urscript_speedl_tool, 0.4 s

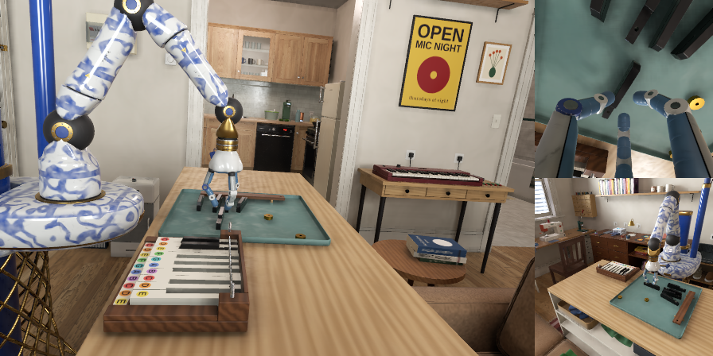R -97 288 939, 1 100 0, 100 -1 2, 30, tips 0 -23 147, 20 11 147, -20 12 147. Base. Camera 1209, 2 22 98, 100 -8 0

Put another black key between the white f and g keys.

speedl(in_tool([0.001, 0.000, 0.010, 0.00, 0.00, -0.02]), a=5)
rq_move(202)
set_thumb([0.000, 0.000, 0.000])
set_index([0.000, 0.000, 0.000])
set_middle([0.000, 0.000, 0.000])
set_base([0.000, 0.000, 0.000])
